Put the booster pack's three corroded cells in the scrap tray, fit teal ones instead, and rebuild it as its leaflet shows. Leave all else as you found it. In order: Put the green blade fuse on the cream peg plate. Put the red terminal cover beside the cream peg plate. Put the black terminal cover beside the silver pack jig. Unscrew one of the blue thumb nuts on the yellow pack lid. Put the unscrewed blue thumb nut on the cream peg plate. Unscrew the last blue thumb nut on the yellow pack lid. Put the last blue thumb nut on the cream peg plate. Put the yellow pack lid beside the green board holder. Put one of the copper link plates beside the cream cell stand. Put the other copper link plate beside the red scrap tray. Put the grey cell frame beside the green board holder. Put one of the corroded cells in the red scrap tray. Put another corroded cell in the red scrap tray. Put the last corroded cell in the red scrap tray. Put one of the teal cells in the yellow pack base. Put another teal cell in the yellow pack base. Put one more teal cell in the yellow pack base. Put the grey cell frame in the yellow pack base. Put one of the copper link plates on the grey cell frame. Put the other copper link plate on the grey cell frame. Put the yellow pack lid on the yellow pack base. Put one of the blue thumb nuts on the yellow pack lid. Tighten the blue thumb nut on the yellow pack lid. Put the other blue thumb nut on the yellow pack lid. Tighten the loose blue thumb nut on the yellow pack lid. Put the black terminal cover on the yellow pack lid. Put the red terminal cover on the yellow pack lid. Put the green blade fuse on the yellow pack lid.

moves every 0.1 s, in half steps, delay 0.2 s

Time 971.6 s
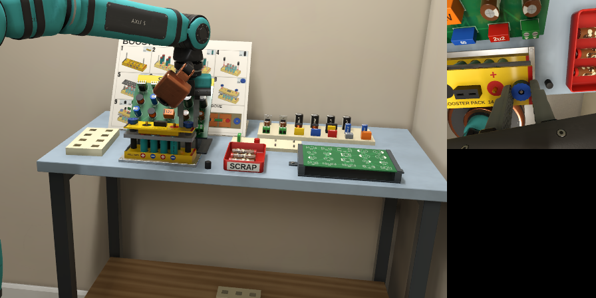C518 R482589572500600500600500503024

hold
hold
hold
R498498499500524500500
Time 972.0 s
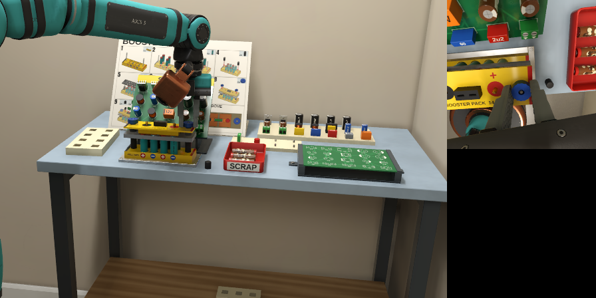C518 R482589572500600500600500502024

R498498499500548500500
R499498497500570500500
R497498497500572500500
R497498497502554501500
R498498499503530499510
